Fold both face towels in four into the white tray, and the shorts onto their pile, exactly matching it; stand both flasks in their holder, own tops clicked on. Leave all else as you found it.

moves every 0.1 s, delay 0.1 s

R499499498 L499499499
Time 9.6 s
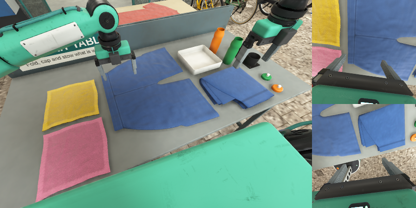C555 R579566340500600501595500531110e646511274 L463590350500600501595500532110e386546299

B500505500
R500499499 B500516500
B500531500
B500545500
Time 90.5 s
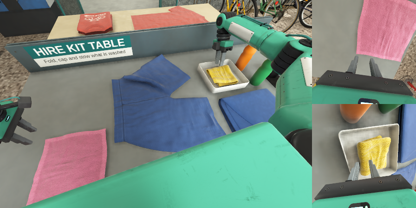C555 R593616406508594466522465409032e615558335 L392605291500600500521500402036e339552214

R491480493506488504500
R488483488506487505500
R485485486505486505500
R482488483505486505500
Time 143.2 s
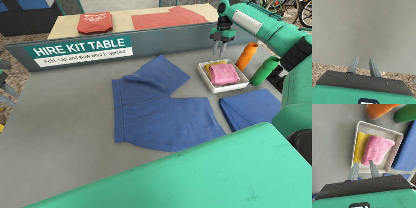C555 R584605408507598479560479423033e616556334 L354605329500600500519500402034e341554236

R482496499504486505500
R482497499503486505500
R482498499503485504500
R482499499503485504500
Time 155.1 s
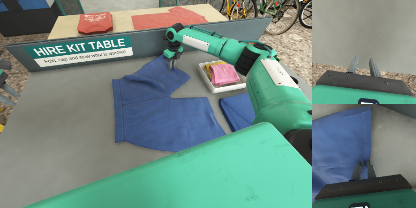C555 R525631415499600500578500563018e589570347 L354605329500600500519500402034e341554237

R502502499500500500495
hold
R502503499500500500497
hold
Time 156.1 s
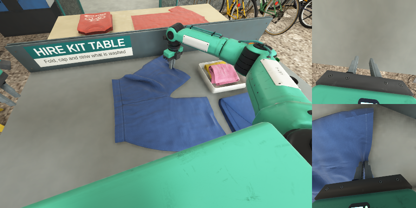C555 R525631415499600500578501563006e589570347 L354605329500600500519500402034e341554237

hold
R501503500
hold
hold
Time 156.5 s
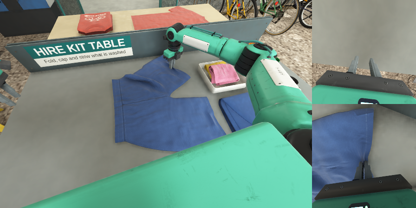C555 R525631415499600500578500562005e589570347 L354605329500600500519500402034e341554237

R502502499
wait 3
R505498498500502499500
R509494497500504499500
R514493495500506500500
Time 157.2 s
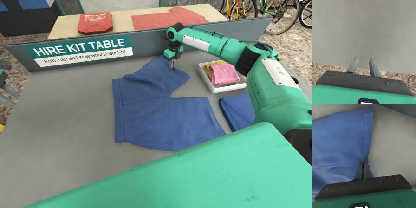C555 R526630414500600500580500560005e591569346 L354605329500600500519500402034e341554236

R518494493500508500500
R521496492500510500500
R522498491500511500500
R523499490500511500500
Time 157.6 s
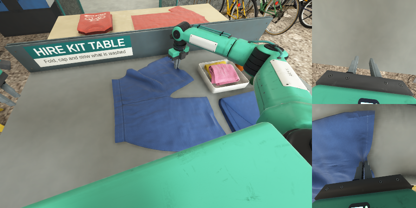C555 R534629411500600500587500549005e598569343 L354605329500600500519500402034e341554236

R523499488500511500500
R520499487500512500500
R518500485500512500500
R515500483500512500500
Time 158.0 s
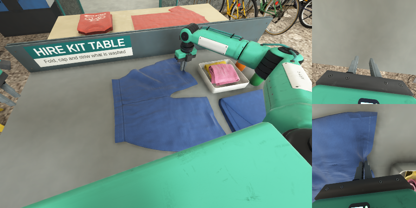C555 R543629406500600501594500533004e607569338 L354605329500600500519500402034e341554236

R514500482499511500500
R511501483499510500500e513497492
R509501484500509500500
R506501487500507500500
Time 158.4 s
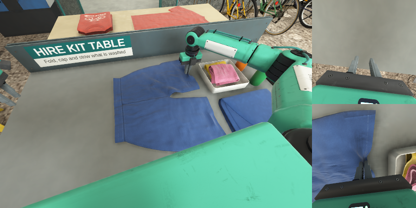C555 R547630399500600500598500519004e614568334 L354605329500600500519500402034e341554236

R504501490500505500500
R502500495500503500500
hold
hold
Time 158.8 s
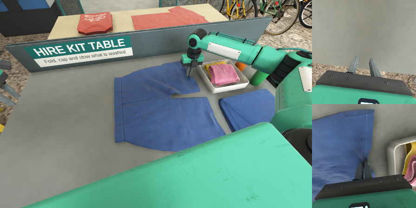C555 R549630397500600500599500514004e616568332 L354605329500600500519500402034e341554236

R500499499500500500510
R500498499500500500507
hold
hold
R500499499500500500511
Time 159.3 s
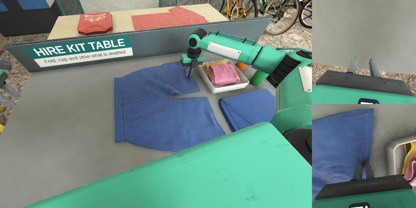C555 R548630397500600500599500514011e616568333 L354605329500600500519500402034e341554236

hold
hold
hold
R501499499500500500512
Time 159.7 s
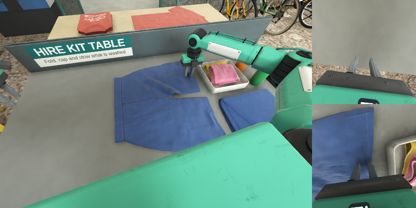C555 R548630397501600500599500514022e616568333 L354605329500600500519500402034e341554236

R501498499
hold
hold
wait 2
R500495500500498500500 L509500505
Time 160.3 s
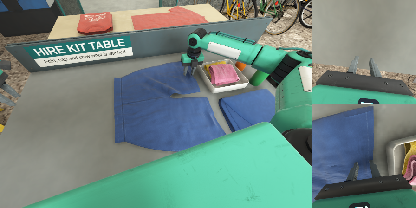C555 R549629396501600500599499514034e616568333 L354605329500600500519500402034e341554236

R500490501500495500500 L519500511
R500486502500493501500 L529501518
R500484502500492501500 L535501521
R500485503500491500500 L538501522500499501500
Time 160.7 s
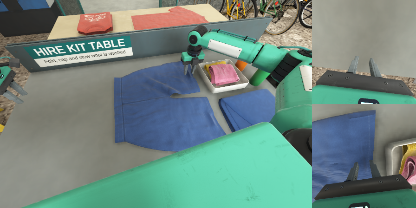C555 R548625397500600500598500521034e616566333 L363606335500600500519500402034e344555245

R500488504501490500500 L537501522e512501532
R499492504500488500500 L535502522e513499532
R500495505500486500497 L533503521
R500496506500484500500 L533504521
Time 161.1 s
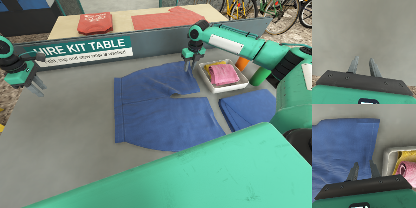C555 R548621399500600500593500537034e615565334 L378607345499600500520500402034e349555258

R500496507500484500500 L533503521501500500497
R499497508500485500500 L533503521
R500497509500485500500 L532504521
R501497509500485500500e493495505 L531505520
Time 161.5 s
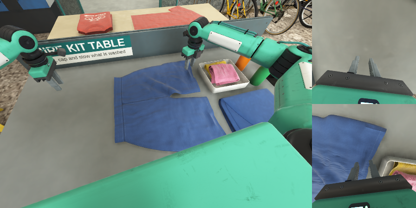C555 R548620403500600500582500557031e613565335 L393609354499600500520501402031e356556270

R500497510501484500497e492495506 L530504520
R500497510501484500497 L530504520e522500528
R500498510500485500500 L529505519500500499497
R501498511500485500500 L529505518
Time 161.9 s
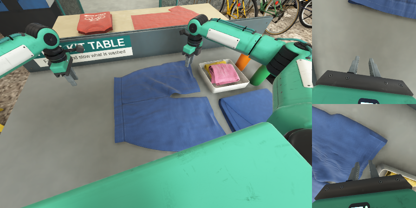C555 R548619407500600500566500575028e610563337 L405611363499600500520500402031e364557281

R501498511500484500500 L528506518
R500498510500484500500 L527505517
R500498510500485500500 L526505516
R500498510500485500500 L525506515
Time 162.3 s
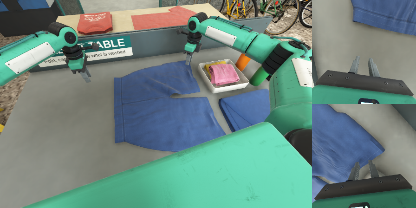C555 R549619412500600500547500588028e607563339 L417614371500600500520500402028e374559289

R500499510501485500500 L525506514
R500500510501485500500 L524507513e523501517
R501500510500484500500 L523507512
R501501510500484499500 L522507512
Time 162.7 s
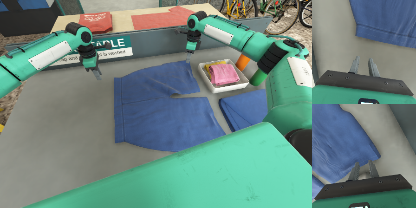C555 R549620417499600500526500596028e603563341 L428617377500600500520500402028e383560296

R500502510500485499500 L522508511
R500503510500485500500 L521508511
R500503510500485500500 L520508510
R501503508501486500500 L517508508
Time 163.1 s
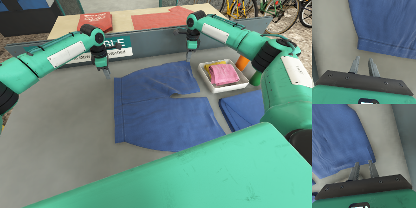C555 R549621422500600499503501600028e599564343 L438621383500600500520500402028e392562302

R500502507501488500500 L514507506
R500501505500491500500 L510505504
R499501504500494500500 L507503503
hold
